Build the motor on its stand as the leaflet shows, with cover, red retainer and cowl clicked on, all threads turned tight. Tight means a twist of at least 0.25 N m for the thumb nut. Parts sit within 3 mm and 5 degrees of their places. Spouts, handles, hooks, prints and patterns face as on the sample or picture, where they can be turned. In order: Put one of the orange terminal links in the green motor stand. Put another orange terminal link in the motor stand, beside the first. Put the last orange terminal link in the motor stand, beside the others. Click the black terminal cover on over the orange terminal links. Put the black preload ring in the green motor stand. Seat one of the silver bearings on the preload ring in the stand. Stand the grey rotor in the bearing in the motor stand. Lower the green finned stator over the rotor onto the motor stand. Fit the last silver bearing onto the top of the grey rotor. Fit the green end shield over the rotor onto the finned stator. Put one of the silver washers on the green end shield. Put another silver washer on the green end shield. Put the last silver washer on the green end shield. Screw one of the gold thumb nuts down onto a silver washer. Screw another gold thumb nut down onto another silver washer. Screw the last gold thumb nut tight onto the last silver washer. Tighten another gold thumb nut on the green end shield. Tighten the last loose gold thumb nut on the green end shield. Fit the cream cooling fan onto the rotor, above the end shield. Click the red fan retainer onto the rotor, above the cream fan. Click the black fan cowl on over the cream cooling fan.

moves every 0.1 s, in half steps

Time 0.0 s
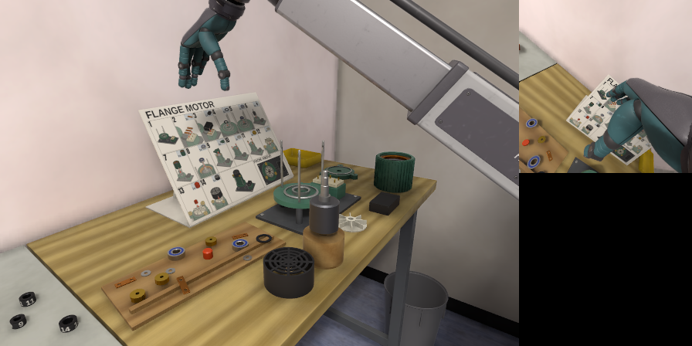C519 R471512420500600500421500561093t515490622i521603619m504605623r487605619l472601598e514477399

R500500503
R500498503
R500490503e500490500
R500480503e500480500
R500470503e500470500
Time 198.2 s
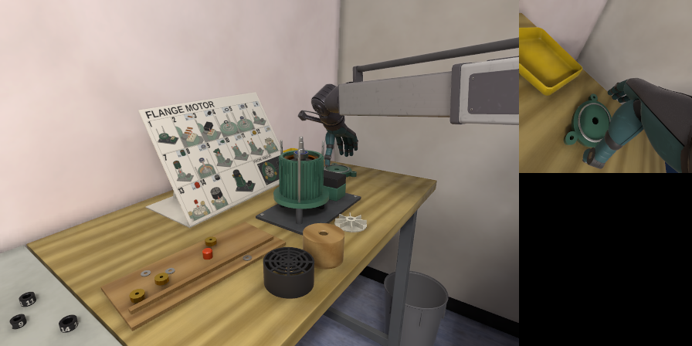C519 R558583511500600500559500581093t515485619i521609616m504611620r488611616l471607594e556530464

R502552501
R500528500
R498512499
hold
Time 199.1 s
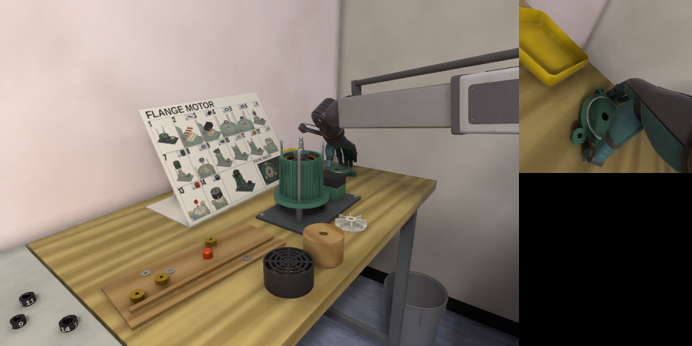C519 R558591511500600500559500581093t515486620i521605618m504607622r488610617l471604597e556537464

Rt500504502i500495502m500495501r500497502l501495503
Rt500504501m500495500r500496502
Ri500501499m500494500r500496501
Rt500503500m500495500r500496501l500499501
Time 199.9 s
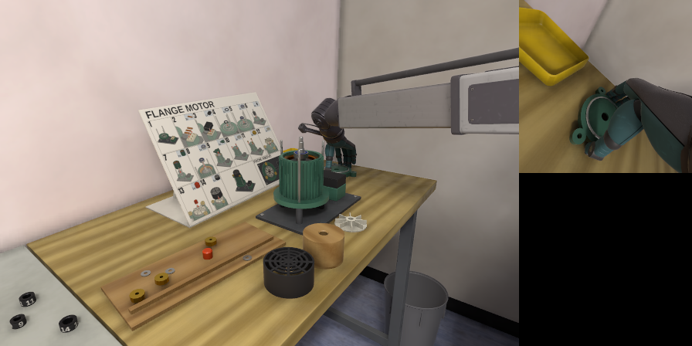C519 R558591511500600500559500581093t515494622i521603619m504601623r488598619l472597601e556537464

Rt501533500i500484503m500488500
Rt501532500
Ri499486503m501488501r500499500
hold
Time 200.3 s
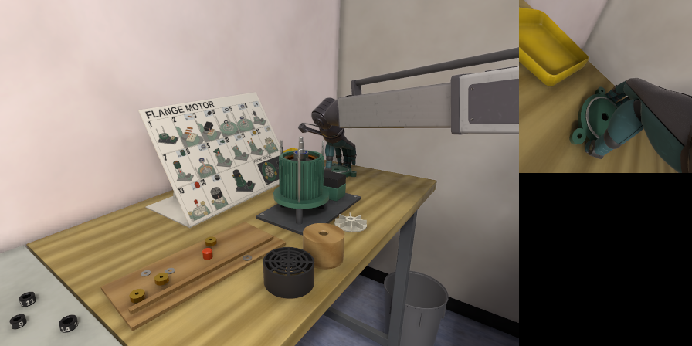C519 R558591511500600500559500581090t515496623i521600620m504600623r488597619l472595602e556537464

hold
R498494499m500487500r500495501
R496484495501498498500
R490464483501492498500
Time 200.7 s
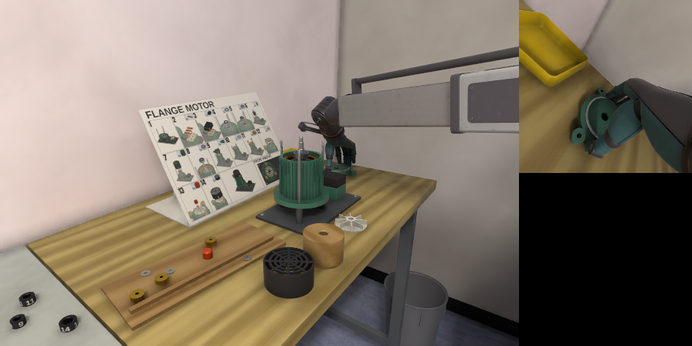C519 R558589510501600500558499581089t515496623i521601620m503600623r487595620l472595602e556536463

R483446467500486500500
R473432450500482500500
R465424436500476500500
R462424431500474500500
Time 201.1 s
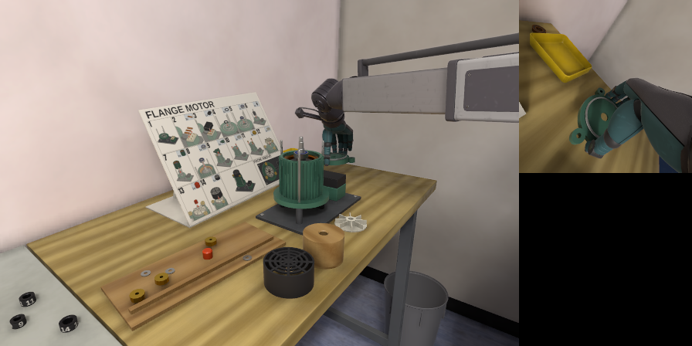C519 R552575499500600501545499589089t516496623i521600620m503600623r487595620l472595602e555525452

R465424431500474500500t499531500m501487501r501498500
R463424429499474502500
R463422429499472502500
R462422431500472500500
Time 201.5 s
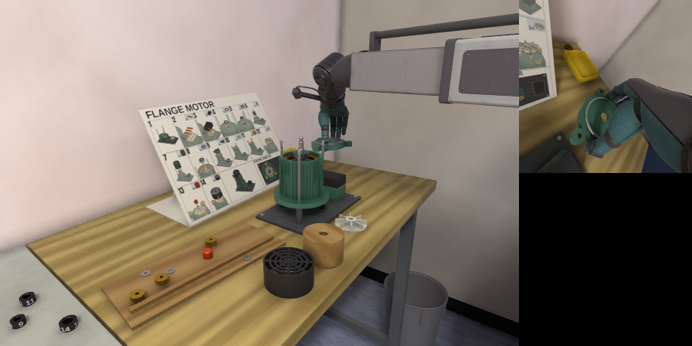C519 R545559484500600501527499596089t515496623i522600620m503600623r487596620l472595602e554511436

R462424431498474499500t499531499m502487500r501496501
R462424431498474499500
R462424431499472502500
R463424432499472502500
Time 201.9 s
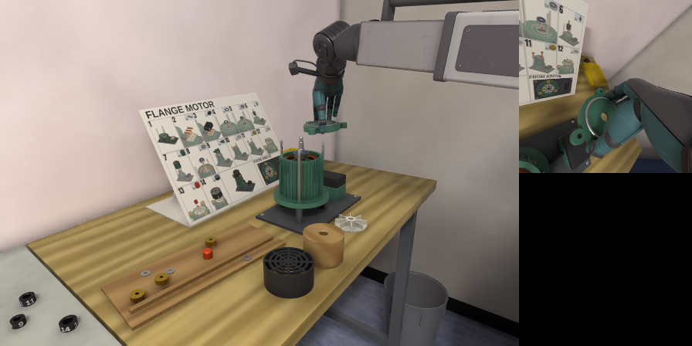C519 R537543469500600501507499600089t514496623i522600620m504600623r488596620l472595602e553497422

R462426431499474502500i498487503r501497500
R462436431498474499500
R461450428498474499500
R459480424499474502500
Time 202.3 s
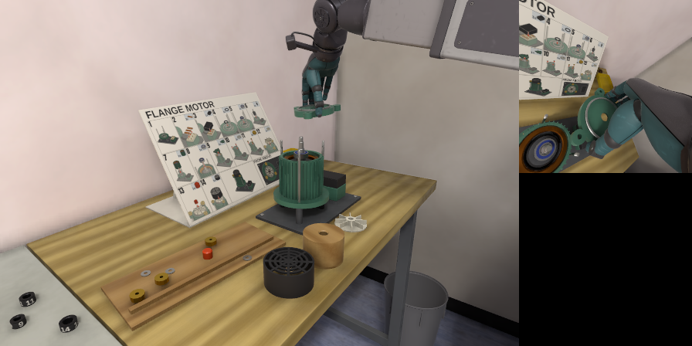C519 R529531454500600501488499599089t514496623i522600620m504600623r488596620l472595602e551486409

R457508420499474502500
R459530424498476499500
R462536434498478499500t501531500r500496501
R472532454499484502500
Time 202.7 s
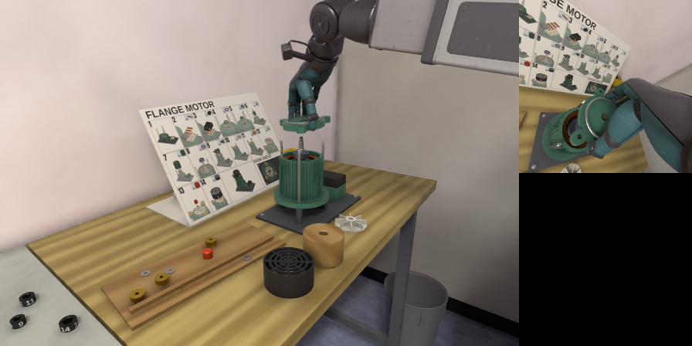C519 R521537438501600501471499596089t514496623i522600620m504600623r488595620l472595602e549490396

R485522474499492502500
R494510491r501498500
hold
hold
hold
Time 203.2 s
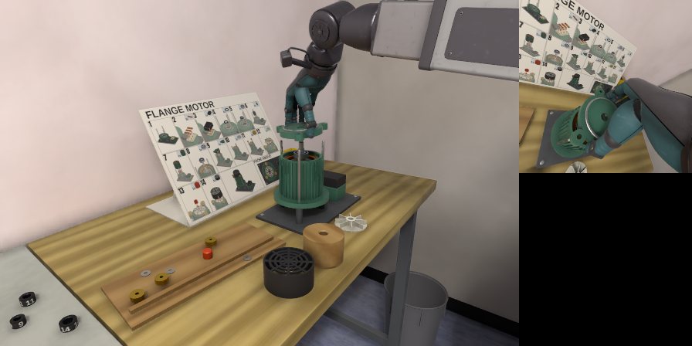C519 R520539436500600500469500595089t514496623i522600620m504600623r488596620l472595602e549493393

Rt502532500i498489503r501496500
R500498503
hold
Rr500498500
hold
Rt500532499r501499500
hold
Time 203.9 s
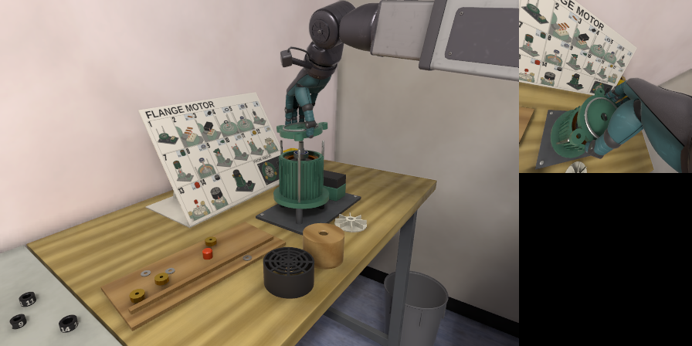C519 R520539436500600500469500595089t515496623i522600620m504600623r488595619l472595602e549493393

R502500501500498503500
R503500502500498507500
R504506505498500509500
R502516504500500507500
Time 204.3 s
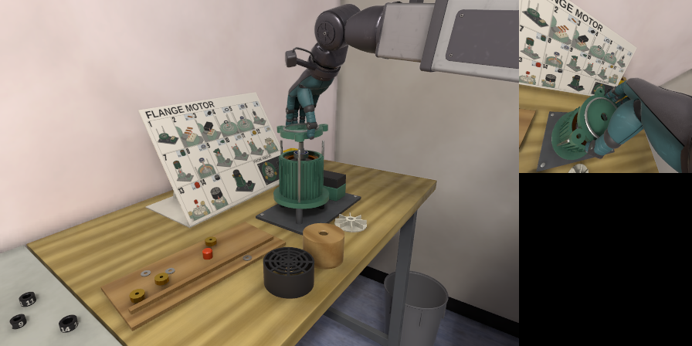C519 R520540437495600500469499595089t515496623i522600620m504600623r488596619l472595602e551494393

R502522501499500504500
R502522501500500503500
R500514503
hold
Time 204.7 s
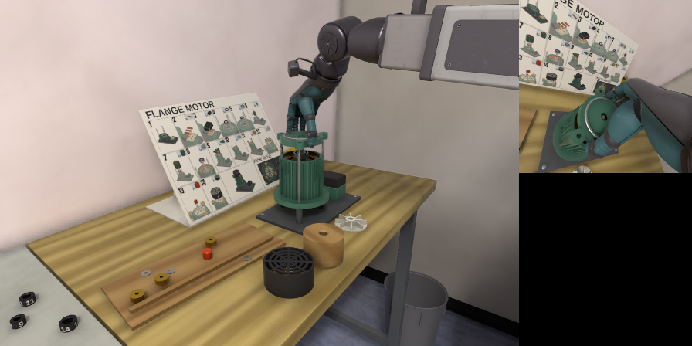C519 R520544437494600500469498595089t515496623i522600620m504600623r488596619l472595602e553498393

hold
hold
R500502500
R500506500
R499508502t500531499i497490502m501486501
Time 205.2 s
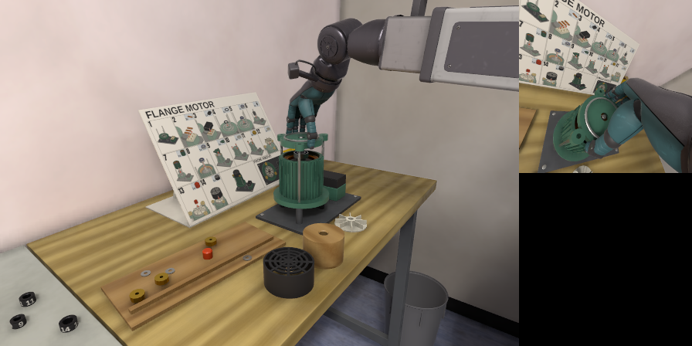C519 R520546437494600500469498595089t515496623i521600620m504600623r488596619l472595602e553498393

R499510502
R499510502
R499510502
R500510503
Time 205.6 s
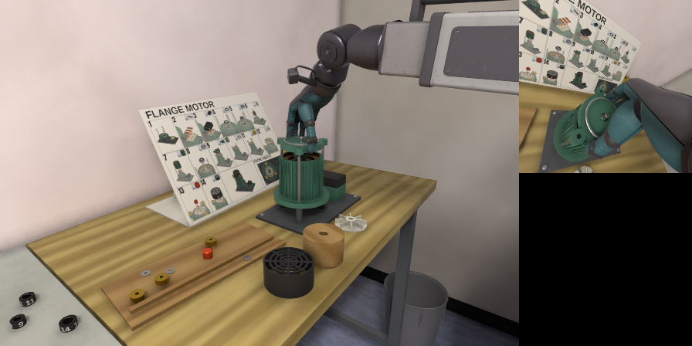C519 R520548437494600500469498595089t515496623i521600620m504600623r488596619l472595602e553500393

R502510501
R502510501
R499512502
R499512502
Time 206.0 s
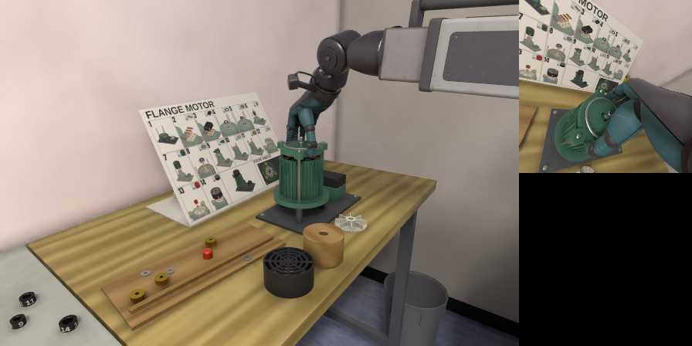C519 R520551437494600500469498595089t515496622i521600620m504600623r488596619l472595602e553502393

R500510503
R502508501
R500510503t499531500i499491502r500498501
R500510503
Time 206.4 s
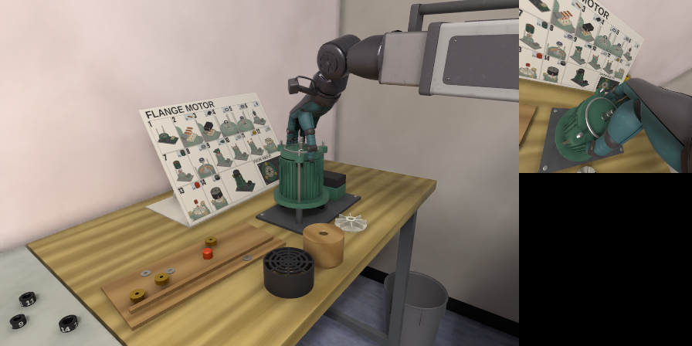C519 R520552437494600500469498595089t515495623i521600620m504599623r488596619l472595602e553504393

R499498502r500496501
hold
hold
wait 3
R500502503
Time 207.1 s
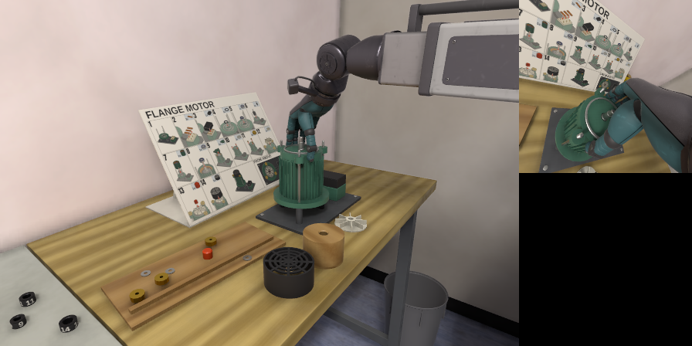C519 R520552437494600500469498595089t515495623i521600620m504599623r488595620l472595602e553504393

R500508503t500546495i498484503m501482500r501494501
R502514501t500550494i498482503m501481500r501493501
R502518501t500551493i498480503m501480500l500499500
R500524503
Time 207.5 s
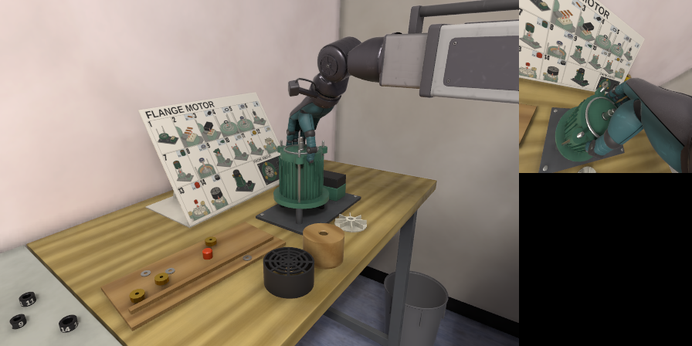C519 R520553436493600501469497595089t515496623i521600620m504600623r488595620l472594602e553505393

R500528503m501479500
R500528503t503551492i499475503m500482499r500494501
hold
hold
hold
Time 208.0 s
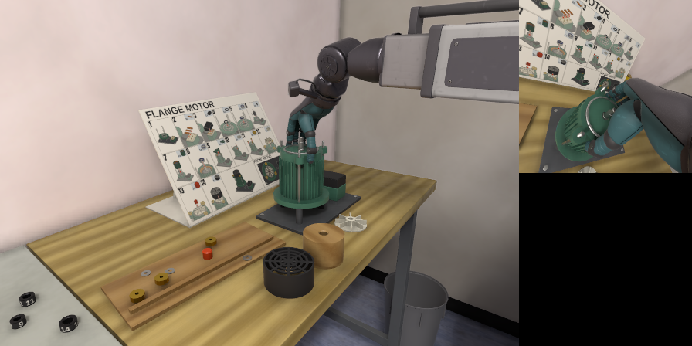C519 R520553436493600500468498595088t516497623i522600620m504600622r487595620l472594602e552505394

R500518503
R500510503
R500504503
R500500503t501539497i499481503m501486501r501496500l500499501
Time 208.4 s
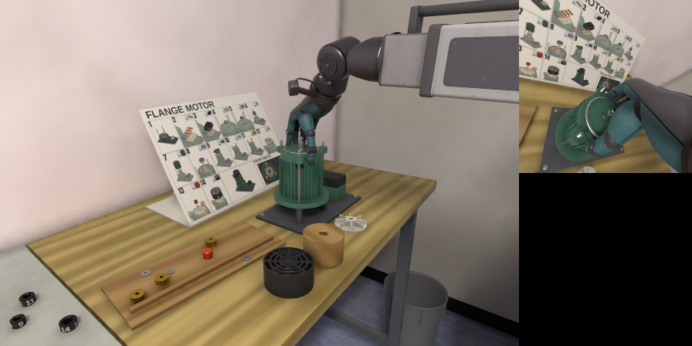C519 R520553436494600500468498595088t516497623i522600620m504600622r487595620l472594602e553505393

R500498503t500513501i500494502m500495501r500499500l500500501
Rt500500499i500501500m500501500r500501500
Rt500499500l500503498
Ri500501499r500501500
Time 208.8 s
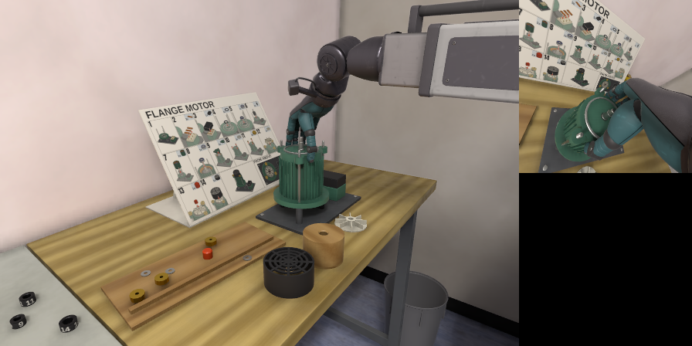C519 R520553437494600500469498595093t516493622i522601620m504601622r487596620l472595602e553505393

Rt500501501i500502499m500501500r500502500l500503498
Rt500499500i500504498m500503500r500503500l500504498
Rt499494498i499507496m500508499r501504501l500509495
Rt499491497i499507496m500508498r501510498l500508495
Rt499494497i499504497r500511497
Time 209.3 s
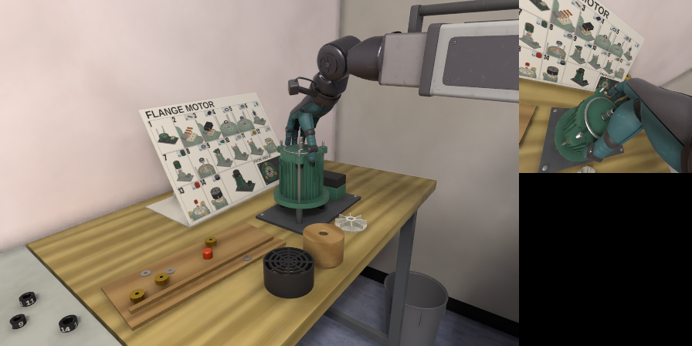C519 R520553437494600500469498595093t516488621i521608616m504608621r487602620l472604597e553504393

Ri500501500r500508497l500504497
Ri500499501
Rl500501499
hold
Rl500498501
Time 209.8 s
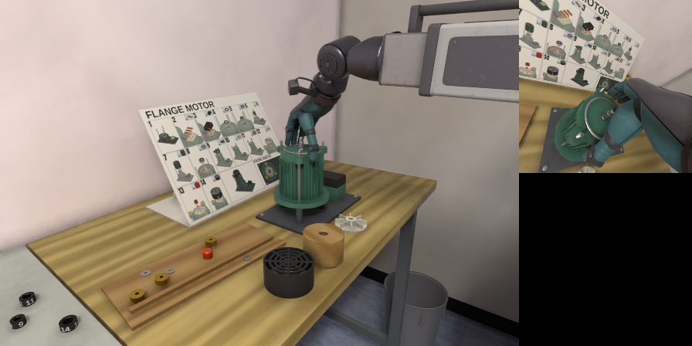C519 R520553437494600500469498595093t515486619i521609616m504610620r487610617l472606595e553504393

hold
hold
R499494502
R499484502
R499472502
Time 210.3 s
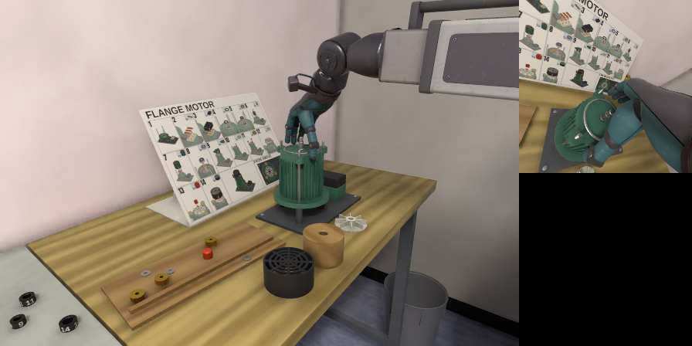C519 R520550437494600500469498595093t515486619i521609616m504610620r487610617l472606595e553503393

R499464502
R500468500
R499478502
R499490502
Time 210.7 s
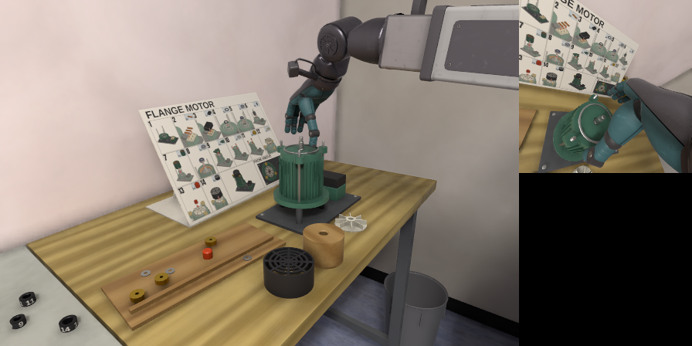C519 R520544437494600500469498595093t515486619i521609616m504610620r487610617l472606595e553498393

hold
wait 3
Rt500500501i499499501m500494501r500499500
Rt499502501i497497501m500471501r500482504l500494504
Rt500503502i496496502m501445488r500453498l502468509
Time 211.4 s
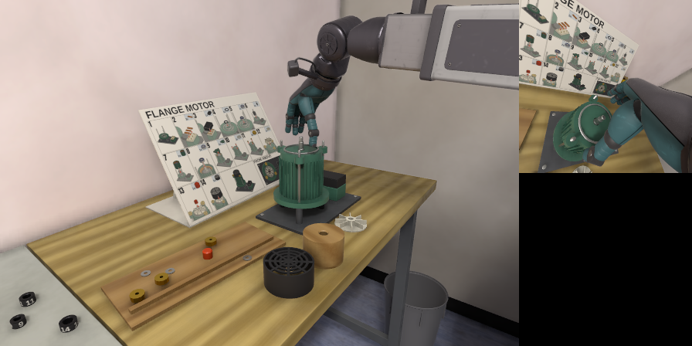C519 R520544437494600500469498595093t515486620i519607617m503590622r487598620l472601598e553498393

Rt500504502i496496501m502441472r503433475l506443498
Rm502458468r504445462l508441477
Rl508461468
Rm501493489
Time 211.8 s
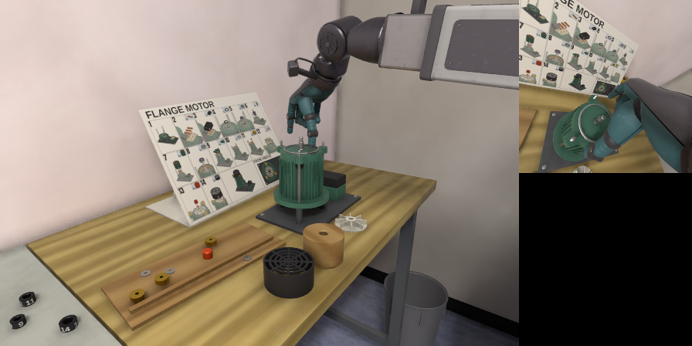C519 R520544437494600500469498595066t515490622i516604618m506537590r491534585l480535577e553498393

Rl502497494
Rr500498494l501499496
R497500500t500502500i499491502l501499497
R490500493500496500500t500506500i499481495
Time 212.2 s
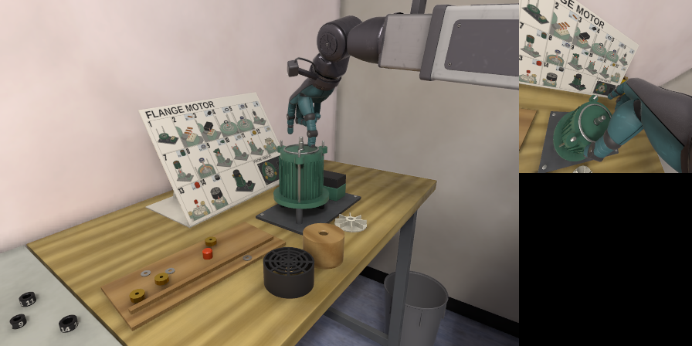C519 R520544436494600500468498595061t515491622i515598619m506536587r491531579l482533571e552498393

R478504483500490500500t500509500i500480490
R458508466500480500500t500510500i501484486
R437514450500472497500t500509499i502489491
R426516439500468497500t500510492i502490495
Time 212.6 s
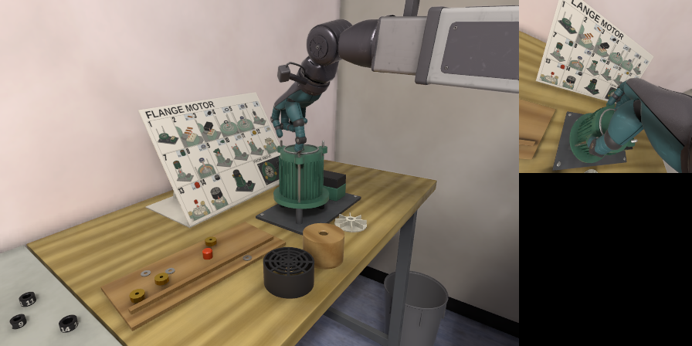C519 R510546428495600499454498589038t515503621i516576606m506536587r491531579l482532571e548499389

R418518436501464498500t500511487i501491498
R418518433500462500500t501511487
R418520433500464500500t501510491i500495500
R419524434500464500500t501510494i500496500
